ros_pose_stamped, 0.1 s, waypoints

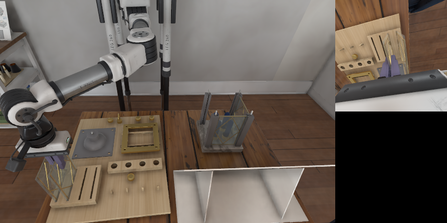R 860 -215 155, 0 0 -100, 4 -100 0, 3. Base. Camera 1183 65 646, -74 8 -67, 8 100 3
pose: {position: {x: 0.8599, y: -0.2146, z: 0.1547}, orientation: {x: -1.000, y: -0.019, z: 0.001, w: 0.001}}
gripper: {position: 0.0029}
base: {forward: 0.0000, left: 0.0000, turn_left: 0.000}

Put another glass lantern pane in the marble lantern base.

pose: {position: {x: 0.8579, y: -0.2144, z: 0.1643}, orientation: {x: -1.000, y: -0.015, z: -0.004, w: 0.003}}
gripper: {position: 0.0000}
base: {forward: -0.0001, left: 0.0002, turn_left: 0.000}
